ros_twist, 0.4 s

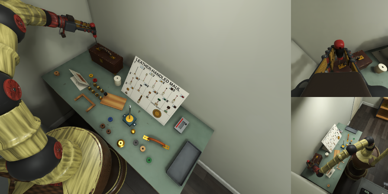R 820 190 290, 64 -59 -50, -68 -73 0, 33. Base. Camera 54 -276 886, 50 0 -87, 20 -97 12

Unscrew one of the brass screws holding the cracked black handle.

twist: {linear: {x: 0.007, y: -0.002, z: 0.008}, angular: {x: 0.56, y: 0.60, z: -0.01}}
gripper: {position: 0.029}
cmd_vel: {linear: {x: 0.000, y: 0.000}, angular: {z: 0.000}}
